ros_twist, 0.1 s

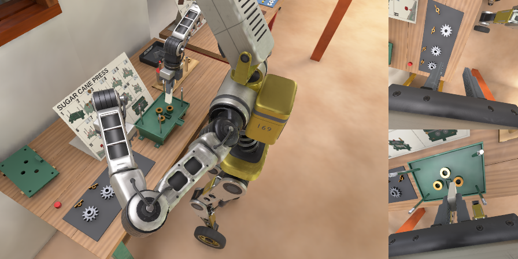R 356 -71 218, 6 11 -99, -8 -99 -11, 13. L 330 319 307, 0 0 -100, -100 1 0, 42. Base. Camera -20 646 975, 20 -58 -79, -92 -38 5

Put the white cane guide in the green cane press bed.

right_twist: {linear: {x: -0.020, y: 0.076, z: -0.121}, angular: {x: 0.00, y: 0.00, z: 0.00}}
right_gripper: {position: 0.000}
left_twist: {linear: {x: 0.000, y: 0.000, z: 0.000}, angular: {x: 0.00, y: 0.00, z: 0.00}}
left_gripper: {position: 0.042}
cmd_vel: {linear: {x: 0.000, y: 0.000}, angular: {z: 0.00}}
